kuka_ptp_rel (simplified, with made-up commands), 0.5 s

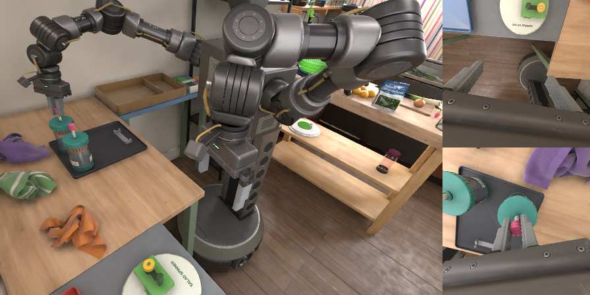R joints 113 26 -126 66 -68 29 92, 659 -320 177, 9 7 -99, 63 -78 0, 17. L joints -25 141 35 104 -75 42 137, 459 403 340, 0 0 -100, 0 -100 0, 110. Torso joints 659. Base. Camera 702 651 698, -54 -58 -61, -79 60 13

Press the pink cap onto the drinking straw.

R: PTP_REL {A1 0.26, A2 0.23, A3 0.36, A4 0.78, A5 -0.18, A6 -0.41, A7 0.45}
R: GRIP(36.1)
L: PTP_REL {A1 0.27, A2 -0.33, A3 -0.02, A4 0.41, A5 -0.03, A6 -0.16, A7 0.12}
